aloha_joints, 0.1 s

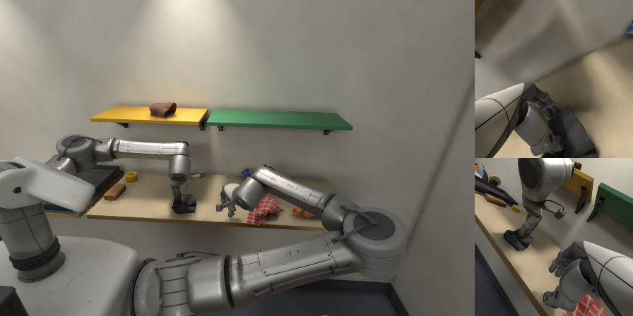R joints 46 106 -39 131 -104 35 -143, 502 -293 68, 29 11 -95, 89 35 31, 38, tips 14 24 134, 25 78 136, 6 78 135, -11 79 131. L joints 104 22 -81 82 -113 95 -75, 618 -88 27, 5 2 -100, -90 -42 -6, 45, tips 14 -20 134, 25 -82 136, 7 -81 135, -11 -82 132. Torso joints 502. Base. Camera -238 -360 622, 91 4 -42, 5 -100 2
[1.821, 0.383, -1.422, 1.435, -1.972, 1.657, -1.303, 0.44, 0.014, -0.020, 0.134, 0.025, -0.082, 0.136, 0.007, -0.081, 0.135, -0.011, -0.082, 0.132, 0.808, 1.844, -0.684, 2.279, -1.810, 0.617, -2.492, 0.37, 0.014, 0.024, 0.134, 0.025, 0.078, 0.136, 0.006, 0.078, 0.135, -0.011, 0.079, 0.131, 0.502, 0.000, 0.000, 0.000]

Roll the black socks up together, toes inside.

[1.824, 0.378, -1.429, 1.448, -1.983, 1.662, -1.283, 0.37, 0.015, -0.025, 0.134, 0.025, -0.076, 0.136, 0.007, -0.076, 0.135, -0.011, -0.076, 0.132, 0.809, 1.844, -0.684, 2.279, -1.809, 0.617, -2.493, 0.36, 0.014, 0.024, 0.134, 0.025, 0.078, 0.135, 0.006, 0.078, 0.135, -0.011, 0.079, 0.131, 0.501, 0.000, 0.000, 0.000]
